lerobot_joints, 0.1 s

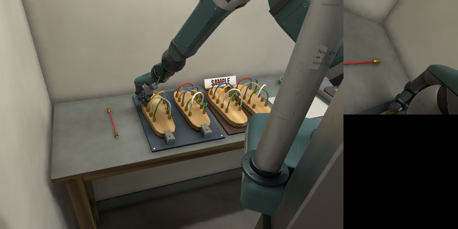R joints -65 48 100 -5 -3, 311 559 53, 3 0 -100, 39 92 1, 0, tips 16 39 124, 21 51 123, 4 48 121. Torso joints 683. Base. Camera -437 279 612, 77 18 -61, 27 -96 6
{"j1.pos": -64.5, "j2.pos": 47.6, "j3.pos": 99.8, "j4.pos": -5.1, "j5.pos": -2.8, "grip.pos": 0, "thumb_x.pos": 16.4, "thumb_y.pos": 39.2, "thumb_z.pos": 124.3, "index_x.pos": 20.9, "index_y.pos": 50.6, "index_z.pos": 123.0, "middle_x.pos": 4.4, "middle_y.pos": 48.3, "middle_z.pos": 120.6, "t1.pos": 683.1, "forward.pos": 0.0, "left.pos": 0.0, "turn_left.pos": 0.0}

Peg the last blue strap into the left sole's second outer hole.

{"j1.pos": -64.4, "j2.pos": 48.7, "j3.pos": 99.4, "j4.pos": -5.3, "j5.pos": -2.9, "grip.pos": 0, "thumb_x.pos": 16.4, "thumb_y.pos": 46.2, "thumb_z.pos": 122.3, "index_x.pos": 20.9, "index_y.pos": 49.6, "index_z.pos": 123.0, "middle_x.pos": 4.3, "middle_y.pos": 53.2, "middle_z.pos": 123.6, "t1.pos": 682.5, "forward.pos": 0.0, "left.pos": 0.0, "turn_left.pos": 0.0}
